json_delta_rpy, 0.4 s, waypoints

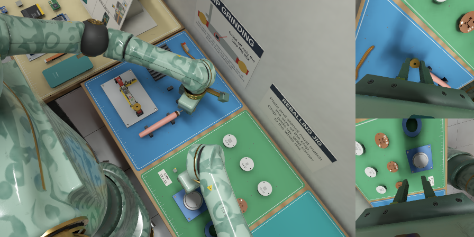R 349 -190 117, 1 0 -100, -100 0 -1, 34. L 477 21 56, 0 0 -100, -91 -42 0, 24. Base. Camera 189 -283 990, 23 29 -93, 84 -55 3

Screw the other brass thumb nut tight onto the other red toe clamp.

{"right": {"position": {"x": -0.2, "y": 0.6, "z": 0.1}}, "left": {"position": {"x": -45.2, "y": 67.5, "z": 11.5}, "rotation": {"roll": 0.2, "pitch": 0.1, "yaw": 33.1}, "grip": 0.00}, "base": {"forward": 0.0, "left": -0.1, "turn_left": 0.0}}
